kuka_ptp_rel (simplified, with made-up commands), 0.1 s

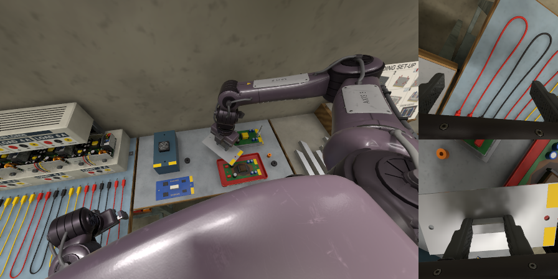R joints 82 52 -105 108 -71 -11 30, 414 -221 140, 0 0 -100, -91 -42 0, 39. L joints -40 11 2 137 11 -92 5, 278 289 132, 10 15 -98, -18 97 13, 110. Torso joints 870. Base. Camera 118 -28 746, 49 -21 -85, -39 -92 0

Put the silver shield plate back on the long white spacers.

R: PTP_REL {A1 1.77, A2 2.31, A3 -0.47, A4 -1.20, A5 -0.45, A6 1.86, A7 -8.29}
R: GRIP(30.8)
L: PTP_REL {A1 0.04, A2 0.02, A3 -0.03, A4 -0.06, A5 0.00, A6 0.01, A7 0.03}
